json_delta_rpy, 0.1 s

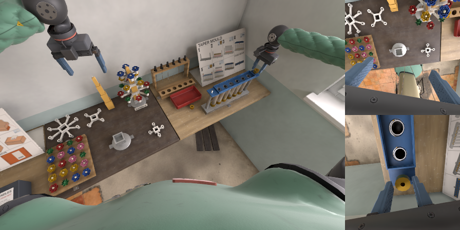R 774 -605 220, 0 0 -100, 88 48 0, 37. L 588 250 465, 0 0 -100, 0 -100 0, 110. Base. Camera 132 -10 840, 52 -6 -85, -12 -99 0

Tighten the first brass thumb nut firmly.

{"right": {"position": {"x": -0.1, "y": -0.3, "z": 0.0}, "rotation": {"roll": 0.0, "pitch": 0.0, "yaw": 11.4}}}
